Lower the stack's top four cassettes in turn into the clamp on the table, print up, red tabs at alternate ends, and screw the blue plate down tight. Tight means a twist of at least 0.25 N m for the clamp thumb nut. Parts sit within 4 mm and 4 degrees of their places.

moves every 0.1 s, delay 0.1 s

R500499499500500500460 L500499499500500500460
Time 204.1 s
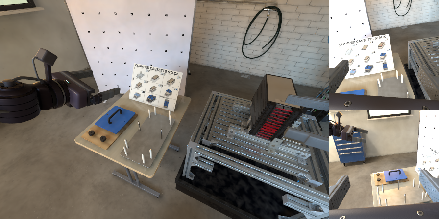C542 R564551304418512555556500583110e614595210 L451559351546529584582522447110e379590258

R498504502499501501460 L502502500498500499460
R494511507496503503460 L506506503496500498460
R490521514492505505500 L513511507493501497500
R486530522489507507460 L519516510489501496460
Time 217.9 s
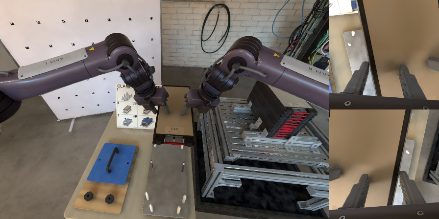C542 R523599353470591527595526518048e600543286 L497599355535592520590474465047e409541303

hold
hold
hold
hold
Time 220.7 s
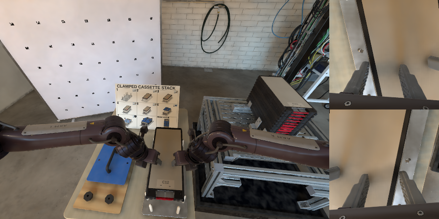C542 R514651325470592525595526519048e603569282 L488651327534592519590474465047e395565295

R476493498 L524493495
hold
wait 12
R476492498 L524492495
R476494499 L524494496
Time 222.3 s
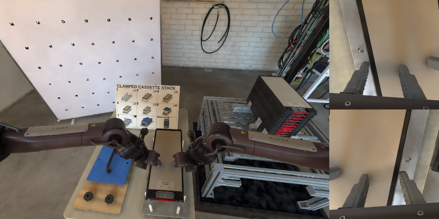C542 R514652326470592524595526520048e603569282 L488652328534592519590474465047e395566295

R477496499501495508500 L525496496500506492500
R477497499e496502503 L525497496
R477499499 L524499496
R476500499 L524501496501506492500
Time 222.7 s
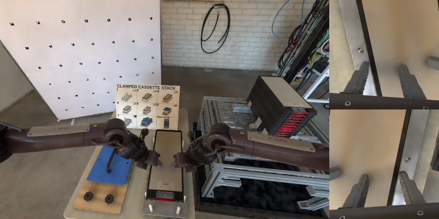C542 R514654326470592523595526519048e602570282 L488654328534592518590473465047e396566295

R476503498 L524503495
R476504499502495508504 L524504495
R476507499 L524507495
R476509499 L524509495
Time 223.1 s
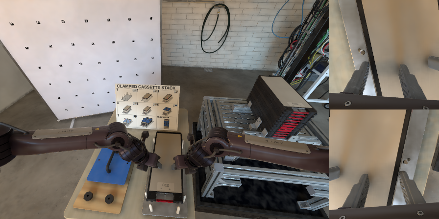C542 R514659326470592523595526519048e602572282 L488659328535592518590473465047e397569295

R476512498 L524512495
R476514499 L524515495
R476516498 L524516495
R476515499 L524516495
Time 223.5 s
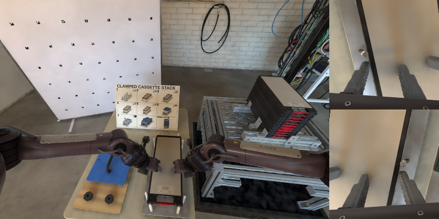C542 R514669326469592523595527519048e600576282 L488669328535592517590473465047e398573295

R476513499 L524514495
R476510499502495507500 L524511495
R476505499 L524505496
R476500499 L524501496
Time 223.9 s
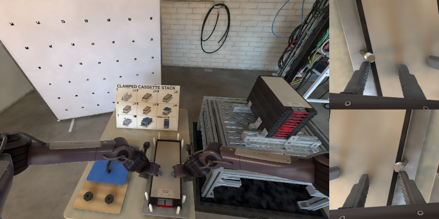C542 R514679326469592523594527519047e598581281 L488679328535592517589473465046e400578295

R476496499 L524496495
R475494498 L524494495
hold
hold
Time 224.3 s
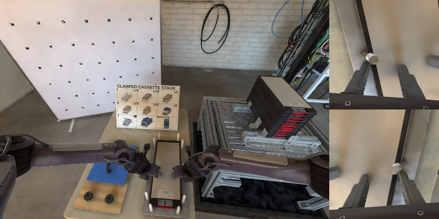C542 R515681327470592524595526519047e597582282 L488681329535592518589473464045e401579295

R477494498 L522495495
R480495498 L520495496
R483495498501495508500 L516496496
R488496498 L512496496
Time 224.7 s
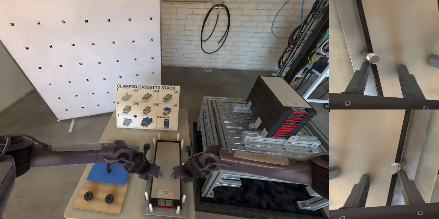C542 R515681327469592524594527520046e598582282 L488681329536592518589472463044e401579295

R492497498502496506500 L507497497501503494500e498498499
R496496498 L503496497e496497498
R499493497501497504500 L500493496
R502487497 L497487496
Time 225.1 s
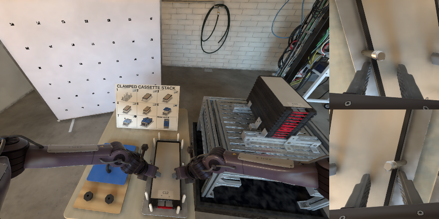C542 R515681326464590524592531523042e600582279 L487681328540590518587469461041e399578294

R504479496 L496479496501501499510
R505474495 L495473496
R503467496e509483499 L496467497
R503461499e509480500 L498461499
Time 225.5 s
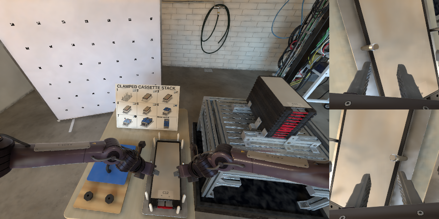C542 R517671325462589525591532525042e605578277 L485671327542589518586468460040e394575292

R502458501e508481500 L499458501
R502456504501500501500e508480499 L500456505500499499490
R504456514503500502500 L502456514502499497500
R506458523504501504500 L504458523503500496500
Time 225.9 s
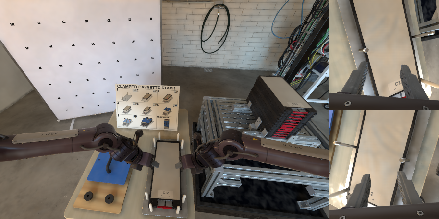C542 R518652326461588526591533525042e609569276 L485652329543588519586467461051e390567290

R508459530504501505500 L506459531504500495500
R509459535505501506500 L507459536505499494500
R509459537506501506500 L507459538505499493500
R509459537506501506500 L506458538505499493500e505489506
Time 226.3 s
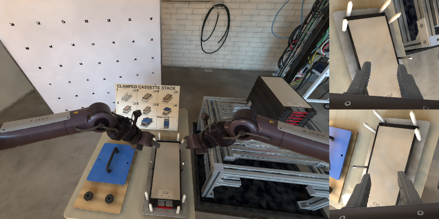C542 R522634340455583533589538526042e612563274 L488634343550583525583462459041e389561290

R509458536506501506500 L506458537505499493500e506488507
R509458536506501506500 L506459536505499493500e507489508
R509459536506501506500 L506459537505499493500
R509460535506501506500 L506459536505499494500
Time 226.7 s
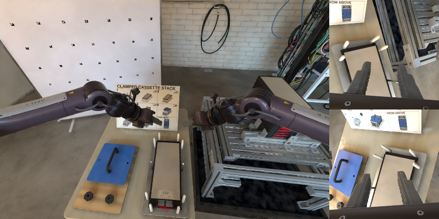C542 R526614359447574542585544529042e613557274 L491614362559574532579456457041e391555293

R508463532506501505500 L505463532505499494500
R507469526505501504500 L504470526504499495500
R504480516503501503500 L502480516503499497500
R502489507 L501489507
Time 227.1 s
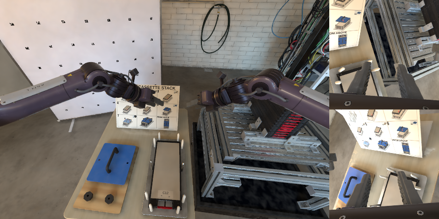C542 R529601370444568547583547531042e612555275 L493601374563568536576453456041e394553295

L500495502501500499500
hold
R499500499
hold
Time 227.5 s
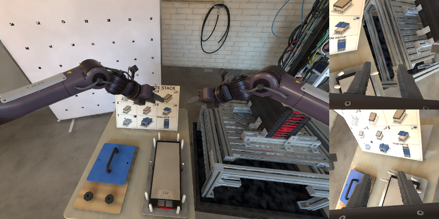C542 R530600371443567548582547531042e611554276 L493600375564567537576452455041e395553296

hold
hold
R500499497 L500499498
R501499497
L500499498
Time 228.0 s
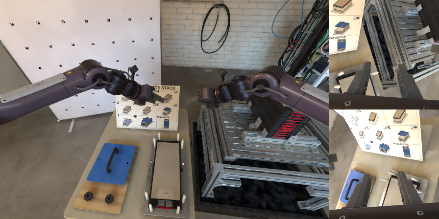C542 R530600371443567548582547531042e612554275 L493600375564567537576452455041e394553296

hold
hold
hold
B501496500
B502490500
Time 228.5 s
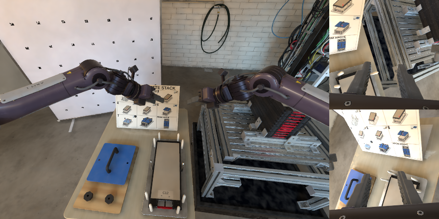C542 R530600371443567548582547531042e612554275 L493600375564567537576452455041e394553296

B504484500
L504499499 B506477499
B508471499
B509465499
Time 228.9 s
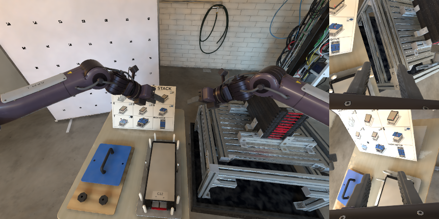C542 R530600371444567548583547531042e611554275 L494600375564567537575452455041e394553296

B510459499
B512454499
B513450499
R501499499 B514445499
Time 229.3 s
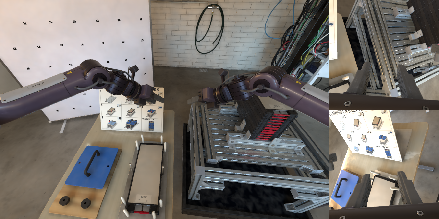C542 R530600371444567548582547531042e609554275 L493600375564567537576452455041e392553296

B515442499
B516439499
B516436498
B516434498
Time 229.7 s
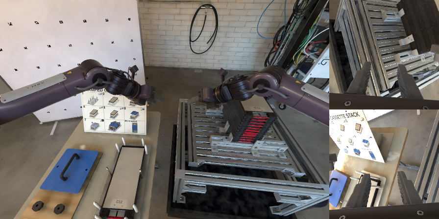C542 R530600371443567548582547531042e608554275 L493600375564567537576452455041e391553295

B517434498
B517433499
B517433499
B517434499
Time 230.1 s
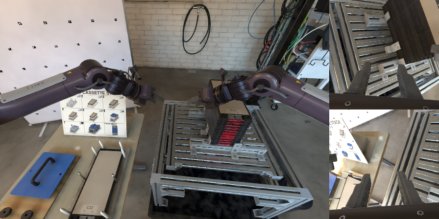C542 R530600371443567548582547531042e612554275 L493600375564567537576452455041e394553296

B517436498
B516438498
B515441499
L499499498 B514444499
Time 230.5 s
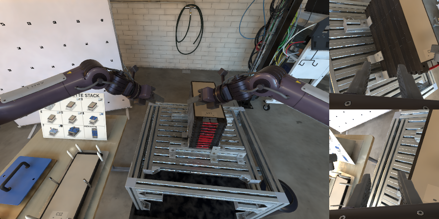C542 R530600371443567548582548531042e608554275 L493600375564567537576453455041e391553295

B513448499
B512453499
B511458499
B509463499
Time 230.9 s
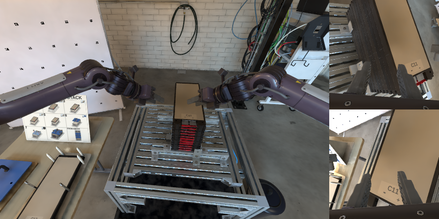C542 R530600371443567548582548531042e611554275 L493600374564567537576453455041e394553296

B508469500
B506475500
B505481499
B503488499
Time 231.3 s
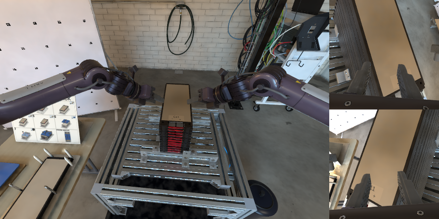C542 R529600371443567548582548531042e610554275 L493600374564567537576453455041e392553295

hold
hold
hold
hold
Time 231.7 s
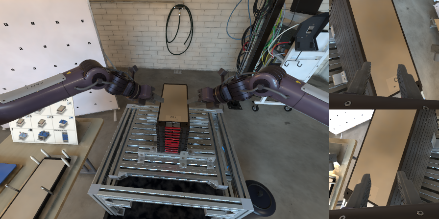C542 R530600371443567548582547531042e611554275 L493600374564567537576452455041e394553296

hold
hold
hold
hold
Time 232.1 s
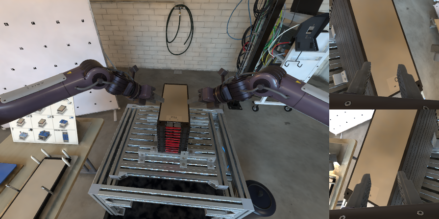C542 R530600371443567548582548531042e611554275 L493600375564567537576452455041e394553296

hold
R494500496500502497460 L503500500500502500500
R488501493500505495460 L507500501501504500500
R480503490501508492460 L511501502501506500500
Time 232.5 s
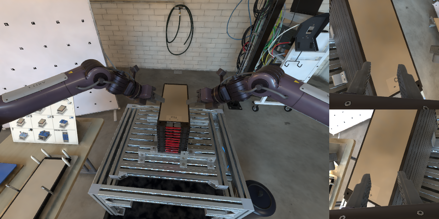C542 R528600370446569549584545529042e611554276 L494600375565567536575453453041e395553296

R475504487501510488463 L514502503501508500500
R471503485501511487500 L517502503501510500500
R471503484501511487500 L517502504502510501500
R471504484501511487500 L517502504502510501500
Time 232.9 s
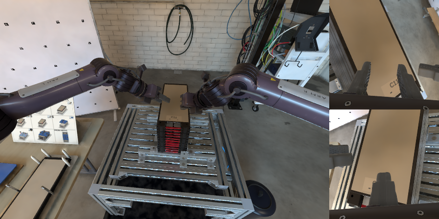C542 R517602365467576556594530516000e604551283 L501601377569567528568454443041e401553300

R472503484501512486500 L517501503501510500500
R471503484501512486500e441479527 L517501503501510500500
R470503485501511487500e435472521 L516501503502509500500
R468505487501509490500e433473514 L516501503502509500500
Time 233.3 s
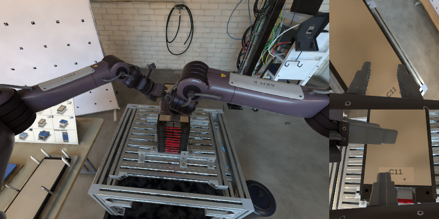C542 R504604359493579561600510499000e583544296 L509602379572567518559455432041e409552305

R466508490500507492500e435476506 L516502503501509501500
R468512495500504495500e444483501 L516505502501508501500
R472515499e458496500 L513507502501507500500
R483517500500501500500e477507501 L508512501501504500500
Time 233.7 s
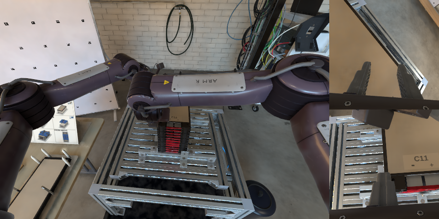C542 R490609356506579561600499491000e556533299 L516604380574567510549457425041e420551309

R495516499e491510502 L505516500501502500500
R504514496e502508502 L502517499
R510511493e509506502 L501513498
R519507489e519502501 L501509497
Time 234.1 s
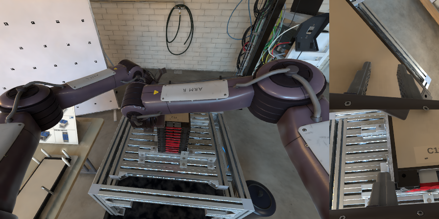C542 R488616356507579561599499490000e550536300 L517610381574566508547457422040e424553310

R528503486e526499500 L501510497
R536503485e533497498 L499510499
R540503487
R542503491
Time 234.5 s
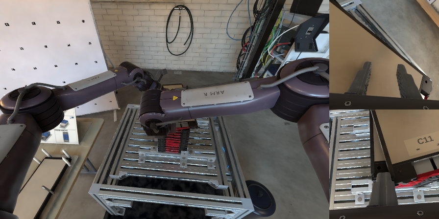C542 R498617351505578562600501491000e561535301 L518610382576565509545458421039e424554311

R542503495
R542502499
R542502502
R542502507 L496510498497499503500
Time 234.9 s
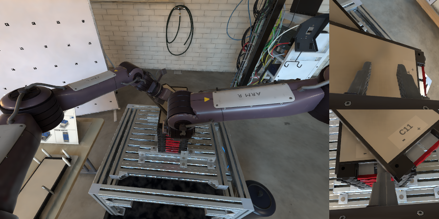C542 R517617349506578562600500491000e580534296 L518610382576565509545458421040e424554311

R540501512
R539501516e529500485
R537501520
R533500524
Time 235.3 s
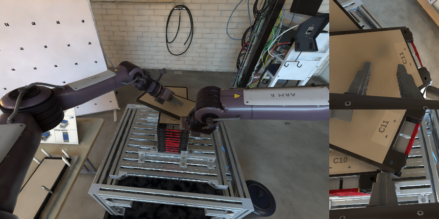C542 R530617354506579562600500491000e590534291 L518610382575565509546458422040e423554311

R530500527
R527500530
R525500532
R520498535
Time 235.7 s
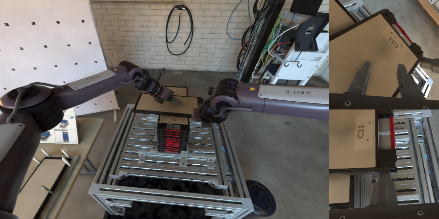C542 R544617367506579561600500490000e598536286 L517610383575566510547459422041e423554311

R515498536
R510498538e487503510
R506497539e482501512
R501498539
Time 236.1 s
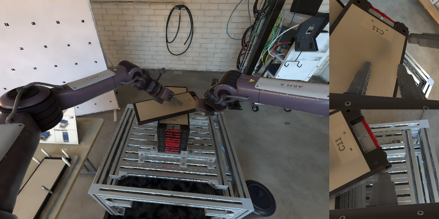C542 R549618381507579560599499490000e595538288 L517610383575566511547459422041e423554311

R497498538
R492498536
R489498535
R484498535
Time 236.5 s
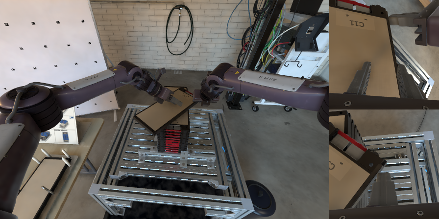C542 R547617397507579560599499490000e585540295 L517610383574566511547459422041e423554311

R480498533
R477498530
R476499527
R479499519
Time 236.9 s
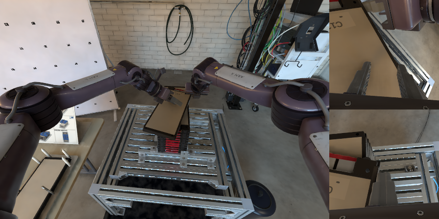C542 R539617411507579560599499490000e567545301 L516610383574566511548459422041e423554310

R484499511 L502509492
R493498504 L503505493
R500497498 L504500493
R507496492 L503491493
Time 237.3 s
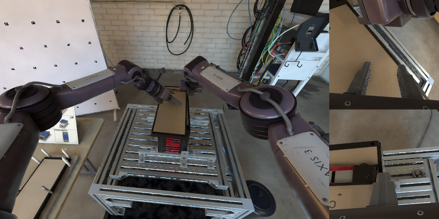C542 R534617416507579561599499490000e552550302 L516610382574567510548459422041e423553310

R511493484501500501540 L501483492498499501500
R510485474500500501540 L493482493498496503500
R506480466499499501540 L487488490497494505500
R500480462498497502540 L483493489496493506500
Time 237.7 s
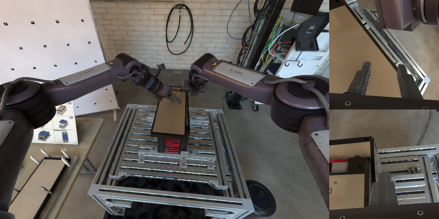C542 R537611406506579561600500490000e570541299 L513604379570570511553458426041e419549309

R496484461495495504540 L480497489495491507500
R492490461492492506540e525488489 L480499489495491507500
R489494462490490507540 L480499489496491507500
R487496462489489508528 L480499489496491507500
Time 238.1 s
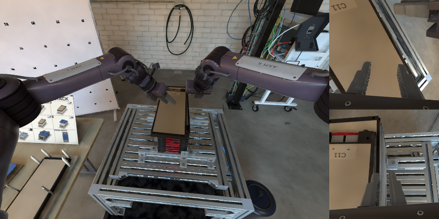C542 R534606390493584553600508501028e584535293 L505603375561578515567460438041e413546306

R487497462489488509500 L480498488495491507500
R487497462489488509500 L480498488495491508500
R487496462490488509500 L480499488496491508500
R488496464490489508500 L482499489496491507500
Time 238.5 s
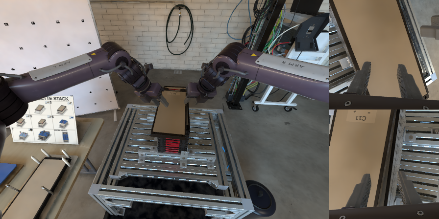C542 R529604376475588540597521514042e591535290 L497603371550585517578464449041e410544305

R490497468491491507500 L484499490496493506500
R492497478493494505500 L489499493497495504500
R496499488496496503500 L494499496
hold
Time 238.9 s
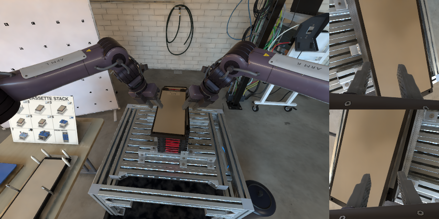C542 R525603365463589526592532523042e596536287 L490603368542589518585468459041e407542303

hold
hold
hold
R498508503500501500500 L501508504500501501500
R496517509500502500500 L502516510500502501500
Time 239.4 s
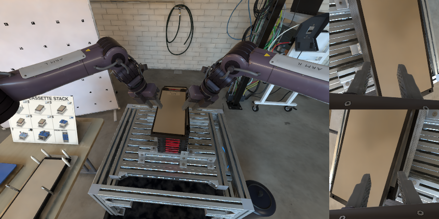C542 R525603364462589525592532523042e596536287 L490603368542589517585468459041e407542303

R495522511500502500500 L503522513500502500500
R495523510500502500500 L503523512500502500500
R495519505 L502520506
R496513500e493505505 L503513500
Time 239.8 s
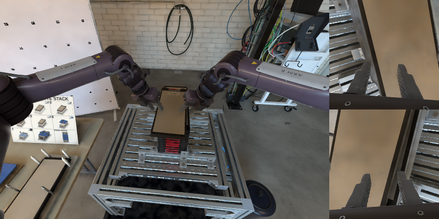C542 R522613369463589526593532520042e592541290 L492613373542589515584468456041e413546306

R494507498e493501504 L505507497
R491504498 L508503496
R489503499 L511502496
R484502500 L515502495
